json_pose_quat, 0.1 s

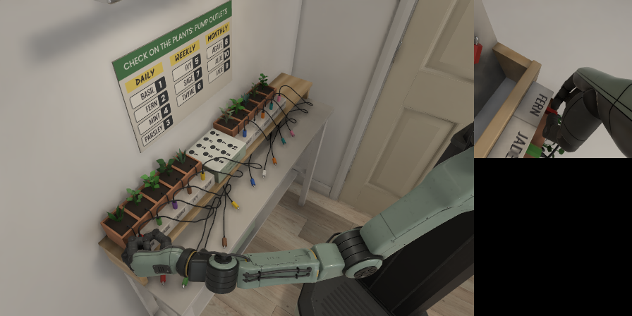R 713 -439 155, -2 -99 -16, 100 -3 2, 2, tips 23 40 129, 25 68 131, 8 54 75, -14 52 67. Base. Camera 733 48 884, -39 -57 -72, -83 56 0
{"arm": {"position": [0.713, -0.439, 0.155], "rotation": [0.457, 0.549, 0.527, -0.460], "gripper": 0.002, "thumb": [0.023, 0.040, 0.129], "index": [0.025, 0.068, 0.131], "middle": [0.008, 0.054, 0.075], "ring": [-0.014, 0.052, 0.067]}, "base": [0.000, 0.000, 0.000]}

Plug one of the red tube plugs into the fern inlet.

{"arm": {"position": [0.712, -0.436, 0.155], "rotation": [0.457, 0.550, 0.527, -0.460], "gripper": 0.009, "thumb": [0.023, 0.034, 0.129], "index": [0.024, 0.075, 0.130], "middle": [0.008, 0.053, 0.079], "ring": [-0.014, 0.050, 0.071]}}
